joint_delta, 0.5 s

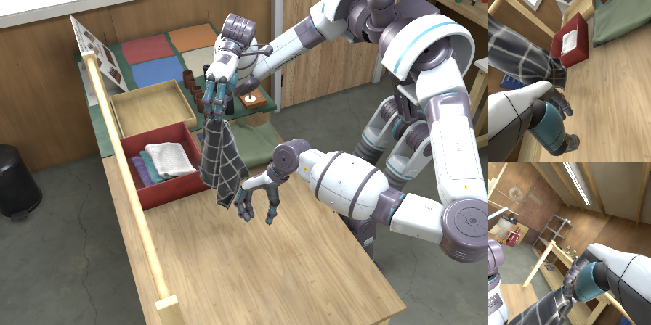R joints 70 17 -33 126 42 -79 19, 643 101 489, 36 39 -85, 57 63 53, 0, tips 23 51 154, 31 69 155, 5 60 154. L joints 75 66 -68 129 48 -68 8, 585 247 187, 15 36 -92, -65 74 18, 44, tips 21 -26 153, 30 -90 155, 6 -90 154. Torso joints 495. Base. Camera 868 1005 1221, -22 -67 -71, -94 35 -4

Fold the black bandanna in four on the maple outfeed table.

R504499501485503508491500t501527488i498482492m501492495 L511463447541363463436501t500500500i500500500m500500500 B500500500
